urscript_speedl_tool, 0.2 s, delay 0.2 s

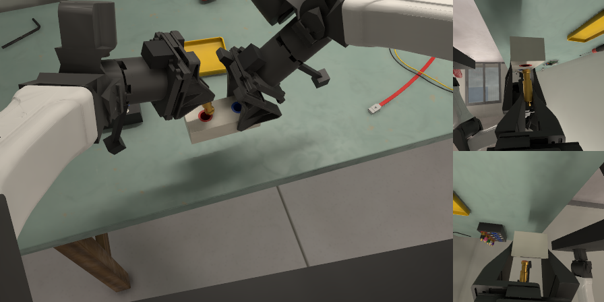R 31 562 370, -68 69 -25, 33 -2 -94, 50. L -23 490 356, 81 38 45, -50 5 86, 15. Camera 668, 2 88 47, 100 -2 0

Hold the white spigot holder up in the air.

speedl(in_tool([0.001, 0.004, 0.001, 0.00, 0.00, 0.00]), a=5) # right
rq_move(119) # right
speedl(in_tool([0.024, 0.001, -0.011, 0.00, 0.08, 0.01]), a=5) # left
rq_move(238) # left
